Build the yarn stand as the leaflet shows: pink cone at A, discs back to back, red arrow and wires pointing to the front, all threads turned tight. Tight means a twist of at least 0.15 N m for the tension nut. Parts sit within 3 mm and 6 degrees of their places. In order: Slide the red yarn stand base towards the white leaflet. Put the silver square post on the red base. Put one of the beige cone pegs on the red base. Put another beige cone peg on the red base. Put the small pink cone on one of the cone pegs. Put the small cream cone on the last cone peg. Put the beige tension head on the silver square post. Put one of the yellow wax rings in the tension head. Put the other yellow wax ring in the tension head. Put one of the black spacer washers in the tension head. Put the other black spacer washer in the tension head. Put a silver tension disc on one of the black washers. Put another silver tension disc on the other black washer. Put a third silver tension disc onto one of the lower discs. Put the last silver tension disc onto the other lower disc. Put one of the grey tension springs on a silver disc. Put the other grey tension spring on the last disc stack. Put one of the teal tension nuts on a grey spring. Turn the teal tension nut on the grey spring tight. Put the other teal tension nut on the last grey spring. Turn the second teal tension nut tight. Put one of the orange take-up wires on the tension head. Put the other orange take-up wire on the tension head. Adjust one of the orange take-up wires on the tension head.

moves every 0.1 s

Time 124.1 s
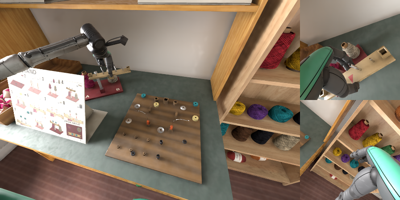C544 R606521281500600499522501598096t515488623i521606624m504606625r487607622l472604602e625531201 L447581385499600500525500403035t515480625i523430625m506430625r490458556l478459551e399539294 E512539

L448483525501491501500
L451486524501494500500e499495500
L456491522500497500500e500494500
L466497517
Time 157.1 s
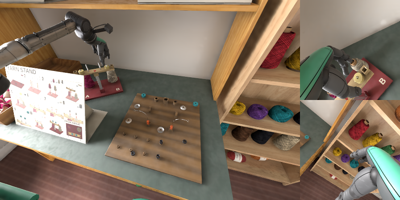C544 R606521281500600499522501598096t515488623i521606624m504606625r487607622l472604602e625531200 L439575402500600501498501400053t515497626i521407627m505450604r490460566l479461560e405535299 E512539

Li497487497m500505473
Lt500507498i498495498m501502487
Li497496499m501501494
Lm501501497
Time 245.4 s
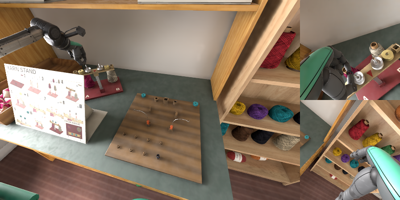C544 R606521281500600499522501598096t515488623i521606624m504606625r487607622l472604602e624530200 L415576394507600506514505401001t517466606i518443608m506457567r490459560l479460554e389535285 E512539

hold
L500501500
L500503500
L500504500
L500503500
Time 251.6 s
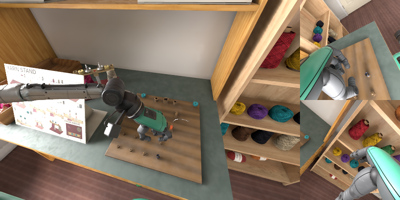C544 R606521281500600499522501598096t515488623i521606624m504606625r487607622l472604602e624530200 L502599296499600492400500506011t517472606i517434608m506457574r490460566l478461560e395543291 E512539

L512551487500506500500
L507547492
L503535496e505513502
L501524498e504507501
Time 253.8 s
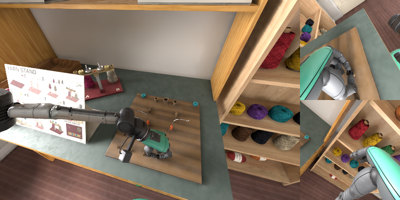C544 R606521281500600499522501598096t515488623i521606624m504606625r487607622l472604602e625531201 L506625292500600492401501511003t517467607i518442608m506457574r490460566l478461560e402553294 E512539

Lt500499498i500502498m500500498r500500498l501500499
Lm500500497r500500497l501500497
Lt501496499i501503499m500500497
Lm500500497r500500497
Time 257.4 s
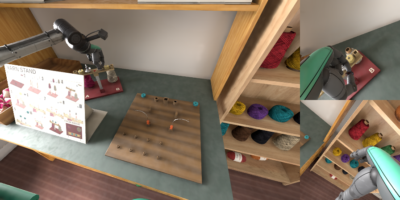C544 R606521281500600499522501598096t515488623i521606624m504606625r487607622l472604602e624530200 L439575386508600505509504401002t517466606i519443608m506456566r490459559l478459554e391535287 E512539

L473494538501495501500
L480500528
L487503517
L494504508
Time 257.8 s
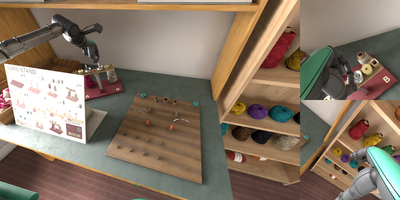C544 R606521281500600499522501598096t515488623i521606624m504606625r487607622l472604602e625530200 L430575398507600506514505401002t517466606i519443608m506456566r490459559l478459554e396534292 E512539

L498503503
hold
hold
hold
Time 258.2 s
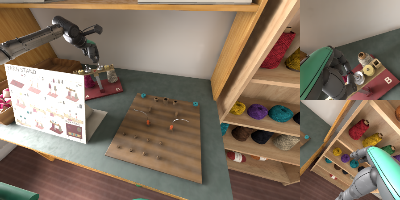C544 R606521281500600499522501598096t515488623i521606624m504606625r487607622l472604602e625530200 L430575399507600506514505401002t517466606i519443608m506456566r490459559l478459554e397535293 E512539

hold
L500501500
L500502500
L500502500
L501503500
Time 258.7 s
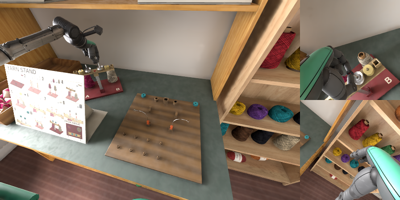C544 R606521281500600499522501598096t515488623i521606624m504606625r487607622l472604602e625530200 L430576399507600506514505401002t517466606i519443608m506456566r490459559l478459554e397535293 E512539

L501503500
L500503500
L500502500
L500503500
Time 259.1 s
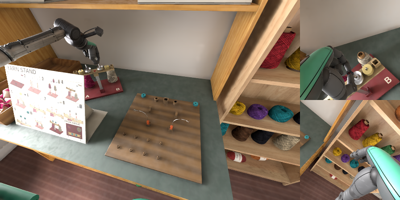C544 R606521281500600499522501598096t515488623i521606624m504606625r487607622l472604602e625530200 L430577399507600506514505401002t517466606i519443608m506456566r490459559l478459554e397535293 E512539

L500504499
L500505499
L499506500
L500506500
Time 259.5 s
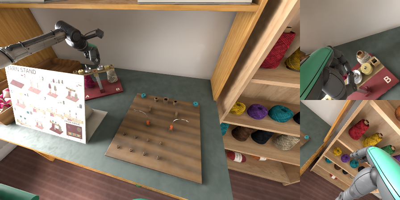C544 R606521281500600499522501598096t515488623i521606624m504606625r487607622l472604602e625530200 L430579399507600506514505401002t517466606i519443608m506456566r490459559l478459554e396536292 E512539

L500506500t500499500
L500506500
L499506500
L500506500
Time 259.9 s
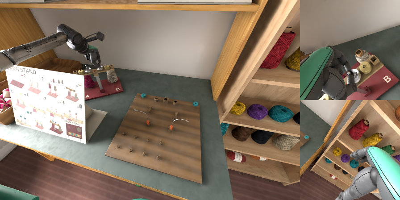C544 R606521281500600499522501598096t515488623i521606624m504606625r487607622l472604602e625530200 L430582399507600506514505401002t517467607i519443608m506456566r490459559l478459554e396537292 E512539

L500506500
L500504500
hold
hold
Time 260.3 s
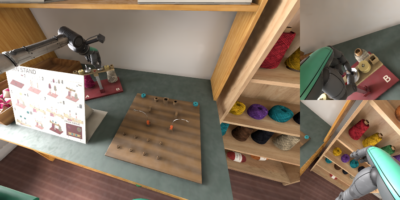C544 R606521281500600499522501598096t515488623i521606624m504606625r487607622l472604602e625530200 L430584399507600506514505401002t517467607i519443608m506456566r490459559l478459554e397538292 E512539

Li500502499
Lt500500499i500501500
Lt500501500i500499500
Lt500502500i500498500
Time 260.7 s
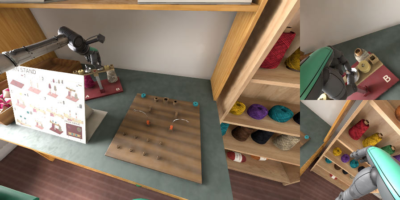C544 R606521281500600499522501598096t515488623i521606624m504606625r487607622l472604602e625530200 L430584399507600506514505401003t517467606i519442608m506456566r490459559l478459554e396538292 E512539

Lt500503500i500497499
Lt500504500i500497500
Lt500504500i499494500m500501503r500500502l500500502
L500500500t500502500m500501505r500501504
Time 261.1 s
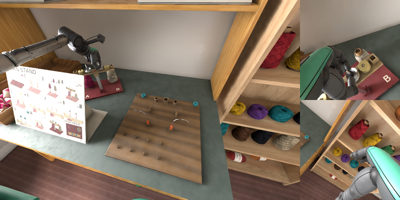C544 R606521281500600499522501598096t515488623i521606624m504606625r487607622l472604602e625530200 L430584399507600506514505401010t517472606i518437608m506456568r490459560l478459555e396538292 E512539

Lm500500506r500501505l500500503
Lm500500505r500501504
L500498499t500499500
L500494499r500500502l500500501
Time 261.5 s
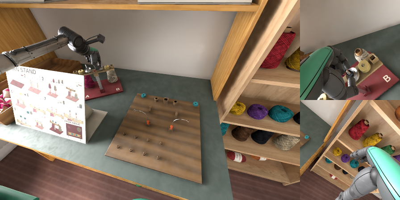C544 R606521281500600499522501598096t515488623i521606624m504606625r487607622l472604602e625530200 L430584399507600506514505401011t517472606i518435608m506457573r490460565l478459557e396538292 E512539

L500486500
L500479500m500500501l501502502
L500478500l501502502
L500482500
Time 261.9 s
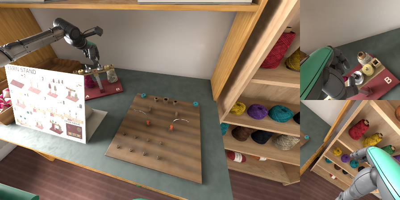C544 R606521281500600499522501598096t515488623i521606624m504606625r487607622l472604602e625530200 L430576399507600506514505401010t517471606i518435608m506457574r490460566l479461559e397536292 E512539

L500490500
L500495500
hold
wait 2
Lt501503504i499496506
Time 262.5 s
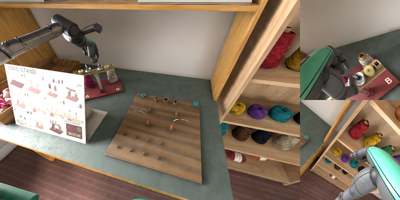C544 R606521281500600499522501598096t515488623i521606624m504606625r487607622l472604602e625530200 L430574399507600506514505401010t517471607i518435608m506457574r490460566l479461559e397535293 E512539

Lt500513514i497484515
Lt500525518i497469516
Lt499534513i499466509
Lt500528504
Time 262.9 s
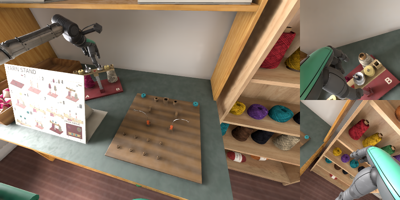C544 R606521281500600499522501598096t515488623i521606624m504606625r487607622l472604602e625530200 L430574399507600506514505401058t517501626i514400625m506457574r490460566l479461559e397535293 E512539

Lt498516498i501490498
Lt498507498
hold
hold
hold
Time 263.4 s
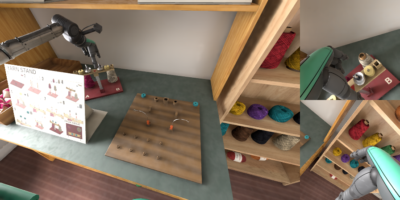C544 R606521281500600499522501598096t515488623i521606624m504606625r487607622l472604602e625530200 L430574399507600506514505401070t515512623i515398625m506457574r490460566l479461559e397535293 E512539

L503495499t500497501i500503500
L507492498t500491501i500509500
L519493496t500489501i500510500e503494502
Re500500500 L530499493500501500500t500489500i500507499
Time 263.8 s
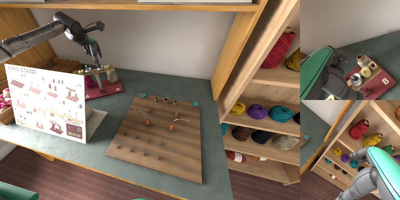C544 R606521281500600499522501598096t515488623i521606624m504606625r487607622l472604602e625531201 L435573398507600506514505401055t515503624i515409626m506457574r490460566l479461559e397534293 E512539

L543508490499504501500t500488500i500508499
L550516487499507502500t500487500i500512500
L554522486499510502500t500486500i500512500
L553524487499511502500t500488500i500511500e513504510
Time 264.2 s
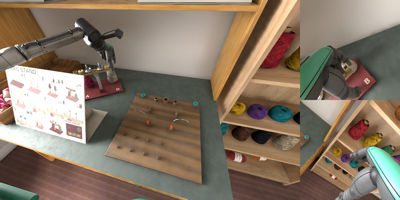C544 R606521281500600499522501598096t515488623i521606624m504606625r487607622l472604602e625530200 L452578393506600505505505400036t515490624i515420625m506457574r490460566l479461559e401535296 E512539

L552528487498513503500t500490500i500505500e516504512
Re500500500 L550530488498513503500t500498500i500504500
L548534488498513503500t500498500
L546537489499513502500t500501500
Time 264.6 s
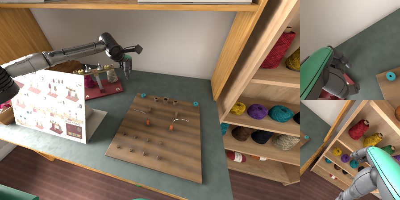C544 R606521281500600500522500598096t515488623i521606624m504606625r487607622l472604602e625530200 L472589388502600502488502401026t515482624i515426625m506457574r490460566l479461559e408537301 E512539

L542543489499512502500t500495499i500506499m500500498r500500498l500500499
L536545491499510502500t500499500i500501500m499500500r499500500l500500501
L528547493499507501500t500495499i500505499m500500499r500500499l500500499
L519545495500505501500t500500501i500497500m500500501r500500501l500500501
